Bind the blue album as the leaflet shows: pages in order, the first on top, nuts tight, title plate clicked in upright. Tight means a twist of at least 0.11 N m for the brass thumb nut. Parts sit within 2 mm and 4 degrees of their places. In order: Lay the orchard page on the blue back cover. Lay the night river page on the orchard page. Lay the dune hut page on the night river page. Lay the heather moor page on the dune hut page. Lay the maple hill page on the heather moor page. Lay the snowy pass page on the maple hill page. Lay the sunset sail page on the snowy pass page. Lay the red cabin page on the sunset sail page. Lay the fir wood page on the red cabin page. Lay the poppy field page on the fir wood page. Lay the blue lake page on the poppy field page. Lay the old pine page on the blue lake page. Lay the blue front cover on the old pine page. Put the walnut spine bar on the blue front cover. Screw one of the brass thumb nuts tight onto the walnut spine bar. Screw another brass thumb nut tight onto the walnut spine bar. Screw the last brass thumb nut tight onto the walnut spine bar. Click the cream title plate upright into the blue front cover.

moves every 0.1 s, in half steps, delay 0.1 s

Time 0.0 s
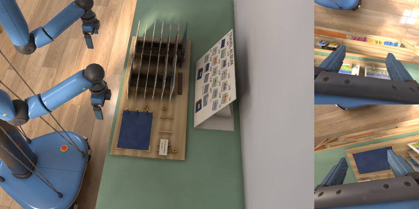C555 R443802451500600500512500599094e372763420 L421802554500600500512500599094e356769514

hold
B502500500
B506499502
B512499504
B519499505
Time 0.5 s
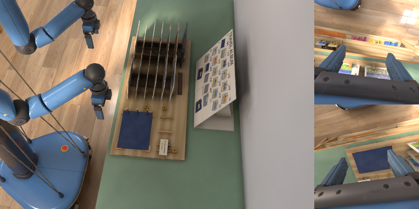C555 R444802452500600500511500599094e373763420 L421802554500600500511500599094e357769514

B524498506
B528498508
B532498509
B534498510
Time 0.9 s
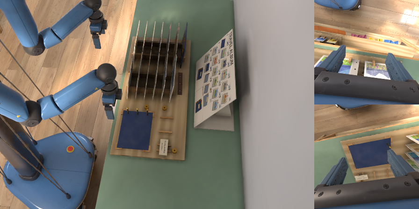C555 R454802452500600500510500600094e384763419 L430802554500600500509500600094e366769513

B535497510
B535497510
B534497510
B532498509
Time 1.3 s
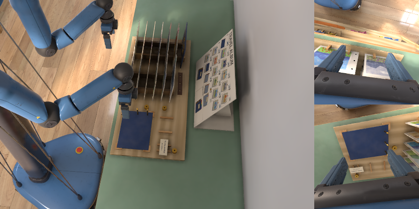C555 R470802453500600500506500600094e401763418 L442802554500600500506500600094e380769511

B529498508
B525498507
B520499506
B514499504
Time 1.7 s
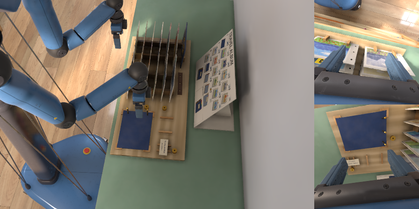C555 R484803454500600500504500600094e415763417 L454803554500600500503500600094e391769510

B508499502
hold
hold
hold
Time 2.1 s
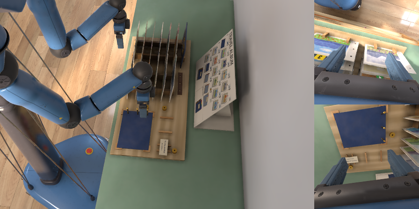C555 R487802455500600500503500600094e419763417 L456802554500600500503500600094e395769510

hold
hold
hold
R499504504504502501460 L509500506502506500460
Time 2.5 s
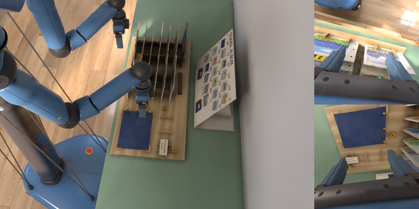C555 R487802455500600500503500600094e419763417 L456802555500600500503500600094e395769510

R498508512509506504460 L516498515506516501460
R496512524515512507460 L527496527509528504460
R494516533523518510500 L539494540513540504500
R492518541530526514500 L554490549517550507500
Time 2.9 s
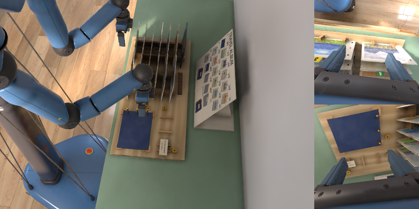C555 R486805458496600509510491599087e419763417 L461802559498600505519495598086e398769512

R491518547536532517460 L565484555521558510460
R492512553541536522460 L573476556522566514460
R491504557544542528473 L577470555523570517500
R494494556547546533500 L582462554523572520500
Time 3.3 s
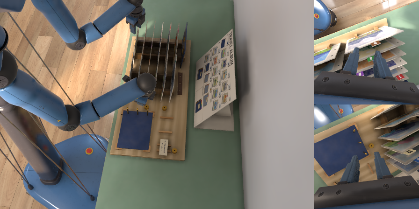C555 R485808468489593534533471590037e419763414 L474799570496598519557486581035e411766519

R498486553548550539500 L584456552524572525500
R507476550547552543500 L581450545524568527500
R515468541546552547500 L578448539522564526500
R521462530546550549500 L570448531520558526500
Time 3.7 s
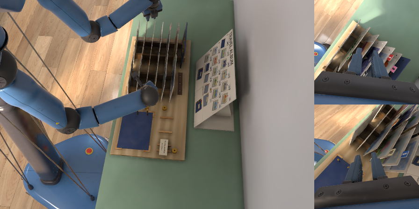C555 R485804481484567572577462552024e419763412 L494788582494591541595492531024e427761525

R527460521544548549500 L561452523518550526500
R533460510540544548500 L548458517514540521500
R534462502538540546500 L534468512510528514500
R533468496533534541500 L519480506505516507500
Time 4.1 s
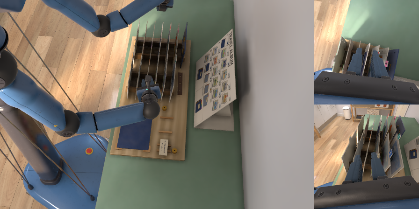C555 R492795485494536593599487511024e418764409 L507778587495584553600509496024e439754527

R528476493526526533500 L508492501503506505500
R521482494518518524500 L502498500502502500500
R513488494512512514500
hold
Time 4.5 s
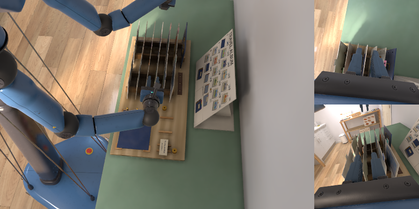C555 R498790484505519598599510493024e418764408 L509777588495583555599511491024e441753528

R500500498502502502500
hold
hold
R500500500
R500508500e502508500 L500506500e502506500
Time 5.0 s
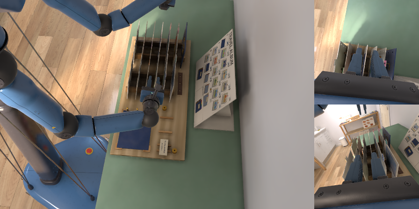C555 R498790484507517598599512491024e417764408 L509777588496583555599511491024e441753528

R500520500e502522500 L500520500e502520500
R500534500e502534500 L500536500e502534500
R500546500e502538500 L500548500e500540500
R500550500e502538500 L500550500e498540500
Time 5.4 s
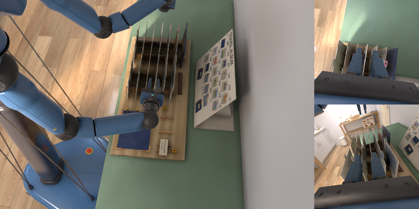C555 R498794484507517598599512491024e418769408 L509780588495583555599511491024e441757528

R500542500e502538500 L500542500e500538500
R500536500e500538500 L500536500e502538500
R498536500e500540500 L498534500e502538500
R498538500e500540500 L498536500e502538500
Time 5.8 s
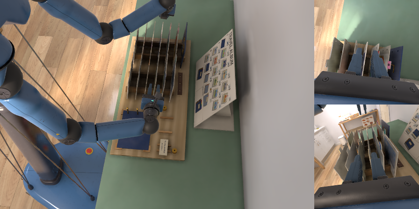C555 R498804484507517598599512491024e418777408 L509791588495583555599511491024e440766527

R500538500e500540500 L500538500e502538500
R500538500e500540500 L500538500e502538500
R500534500e500540500 L500534500e502538500
R500524500e498540500 L500526500e504536503
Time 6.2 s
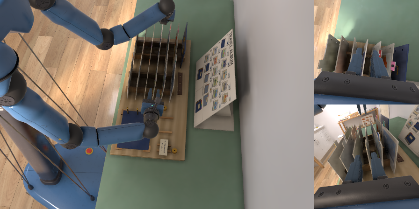C555 R498814484507517598599512491024e418786408 L509800588495583555599511491024e440775527

R500512500e498524500 Le504520503
R498502500
hold
hold
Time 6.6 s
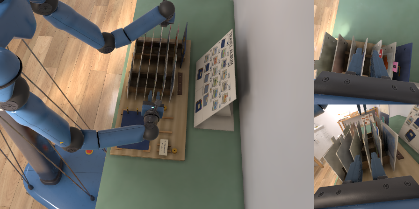C555 R498817484507517598599512491024e418791408 L509803588496583555599511491024e441780528

R500500500
R502500502
R502502511
R500504520
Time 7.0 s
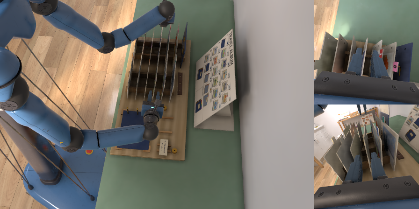C555 R498817484507517598599512491024e418791408 L509803588496583555599511491024e441780528

R500504533
R502506545
R503508547
R503506541
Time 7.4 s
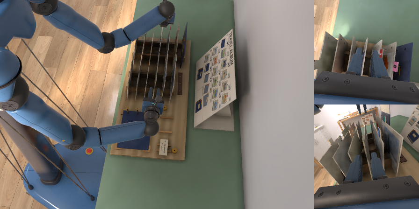C555 R498818491507517598599512491024e420790410 L509803588496583555599511491024e441780528

R501504527
R502502513500500500476
hold
hold
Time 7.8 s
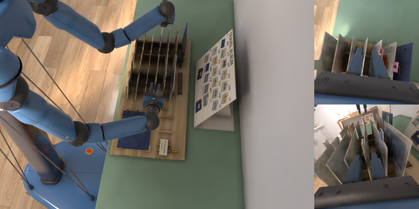C555 R499819497507517598599512491024e422789413 L509804588495583555599511491024e441780528

hold
hold
hold
R500498500
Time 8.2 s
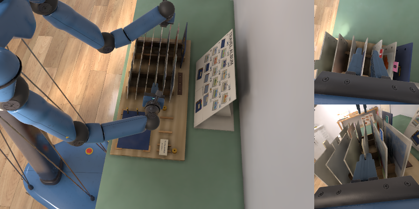C555 R499819497507517598599512491002e422789413 L509803588496583555599511491024e441780528

R500486500
R502472498
R505454497
R506440489
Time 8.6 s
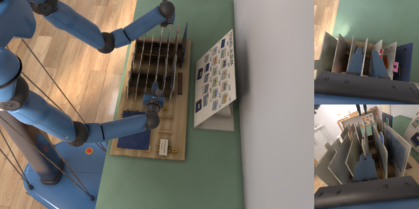C555 R499816497507518598599512491002e422789413 L509804588495583555599511491024e441780528

R504436468
R500442443
R497462418
R492482399
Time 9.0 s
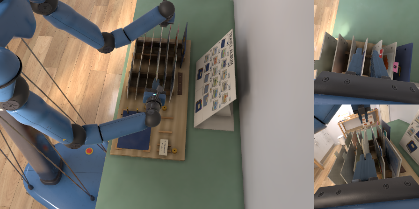C555 R500803490507518598599512491002e419791410 L509804588495583555599511491024e441780528

R488492386
R488498378
R488500376
R490500378501498504500
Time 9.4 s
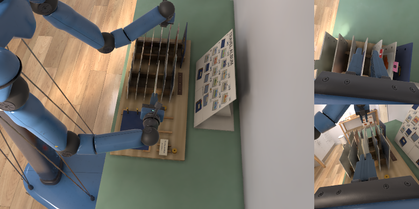C555 R498801469507518598599512491002e414793402 L509803588495583555599511491024e441780528

R492504389503498519500
R495510404504500533500
R498516424505500548500
R500522447507500560500
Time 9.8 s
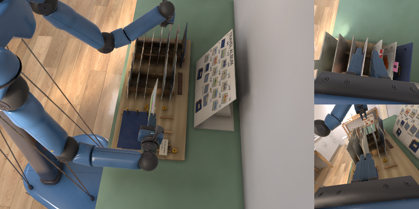C555 R496802440504517598596525491002e415792397 L509803588496583555599511491024e441780528

R498534469507500570500
R494546487507500574500
R487554494506500576500
R477560492506500576500
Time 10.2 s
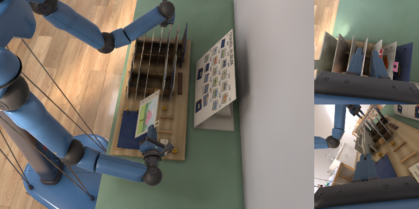C555 R496809432497512599571570494002e421790393 L509803588496583555599511491024e441780528

R471562493505500572500
R466560496506500564500
R466556498504500554500
R470548499503500541500
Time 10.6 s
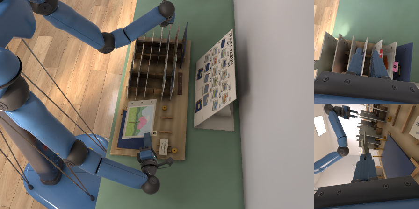C555 R490823431492503600522597499002e424789392 L509803588496583555599511491024e441780528

R480534498502500525500
R490520498500500512500
R496510499
R500504502
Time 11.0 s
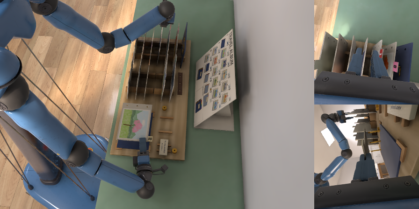C555 R485831431492500600500600500002e425788391 L509803588496583555599511491024e441780528

R500502502
R500500500
R500498500502500500500
hold
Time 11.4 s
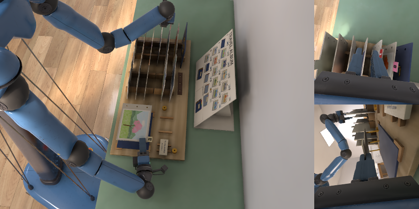C555 R485832431492501600500600499002e426788391 L509804588495583555599511491024e441780528

hold
R498500498 L498510500
R499500494 L496522499
R501500494 L494534499
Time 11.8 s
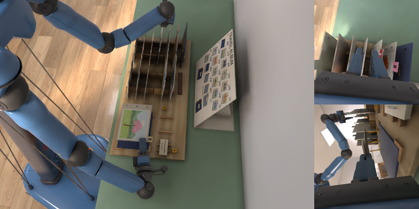C555 R485832431492500600500600500002e426788391 L509804588496583555599511491024e441780528

R501502496 L494544499
R500506498 L492546499
R500508498 L494540499
R498510500 L496526499
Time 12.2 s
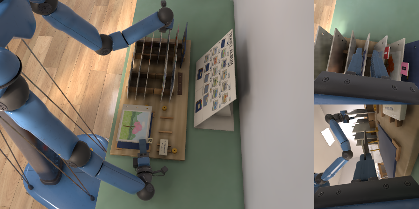C555 R485833430492500600500600500002e427787390 L507813588495583555599511491024e438782526

R498512500 L498512500500500500476
R500510500
R500508500
R500506500
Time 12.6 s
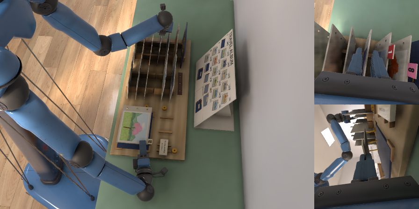C555 R485835429492500600500600500002e430786389 L507817588495583555599511491024e437783526

R500504500
hold
hold
hold
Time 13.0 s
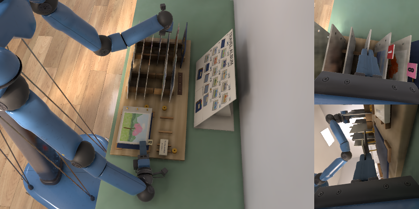C555 R485836429492500600500600500002e432785388 L507817588495583555599511491002e437783526

hold
hold
R498498500
hold
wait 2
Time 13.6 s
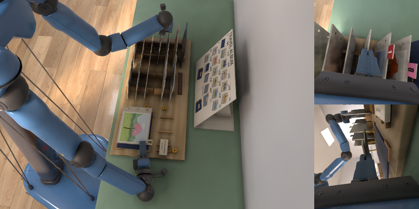C555 R485836429492500600500600500002e431785389 L507817588495583555599511491002e437783526

R500500500496500499500 L500488500
R500502500492500501500 L502474498
R498504502487500502500 L502456498498500498500
R498506502486500501500 L500440500499500494500
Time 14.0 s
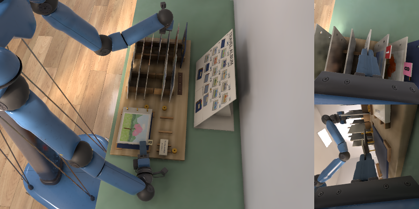C555 R485837429492505600500600495002e429786389 L507813588496583555599511491002e437783526

R499508504486500501500 L496424501499500484500
R499506504486500501532 L492416501498500475500
R500504502490500500500 L487418502497500471500
R500502500496500501500 L483424503496498467500
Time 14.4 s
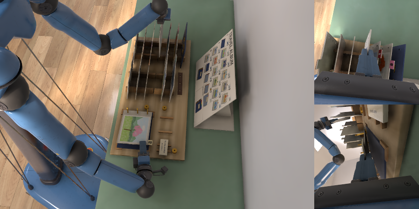C555 R485838430491515598499599485002e424789391 L507799588506584554600499491002e436783527

L483426503496498465500
L484430499496500465500
R500498500 L489440484496502467500
R498498498 L494452464497504471500
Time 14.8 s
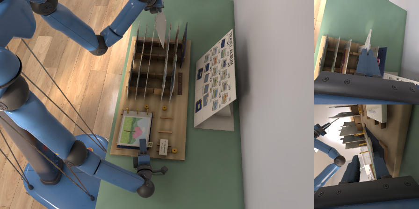C555 R485839430491517598498599483034e424789391 L503780587530580552595469492002e432785529

R498500489 L500470433498506479500
R498500479 L508484404498508487500
R498498467 L512496380498512491500
R497498461 L515504364497514493500
